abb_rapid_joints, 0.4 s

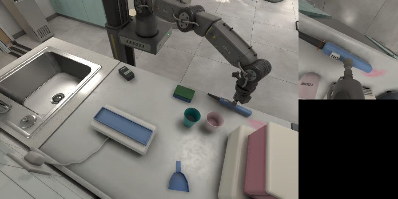R joints 25 77 -7 27 7 69 21, 685 -315 29, 10 -5 -99, 76 64 4, 0. Torso joints 563. Base. Camera 482 -814 582, -25 51 -82, 89 45 0
MoveAbsJ [25.0,77.4,-7.2,27.4,7.4,68.8,21.5], vmax, fine, tool0;
g_MoveTo 0.0;
Set_torso [562.6];
Set_base [0.0,0.0,0.0];

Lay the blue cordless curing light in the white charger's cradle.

MoveAbsJ [24.9,70.9,-7.2,28.8,7.2,74.4,21.4], vmax, fine, tool0;
Set_base [-0.2,0.0,0.0];
